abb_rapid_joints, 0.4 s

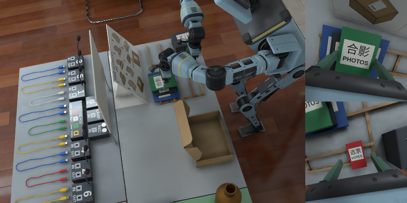R joints 137 15 -107 111 88 -75 95, 456 -14 851, 20 -1 -98, 1 -100 1, 85. L joints 126 17 -101 73 87 -76 59, 639 86 830, 19 1 -98, 2 -100 0, 104. Torso joints 330. Base. Camera 747 1270 2407, -1 -56 -83, -98 17 -10
T_ROB_R: MoveAbsJ [137.2,14.5,-106.6,110.6,87.5,-74.8,95.4], vmax, fine, tool0;
T_ROB_R: g_MoveTo 84.5;
T_ROB_L: MoveAbsJ [125.9,16.8,-101.2,73.4,86.7,-75.6,59.0], vmax, fine, tool0;
T_ROB_L: g_MoveTo 104.1;
Set_torso [330.3];
Set_base [0.0,0.0,0.0];

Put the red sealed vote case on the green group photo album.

T_ROB_R: MoveAbsJ [136.3,14.4,-107.2,110.3,86.5,-74.3,95.4], vmax, fine, tool0;
T_ROB_L: MoveAbsJ [125.5,16.8,-101.3,73.4,86.1,-75.1,59.3], vmax, fine, tool0;
T_ROB_L: g_MoveTo 87.7;
Set_base [-0.1,0.1,0.0];
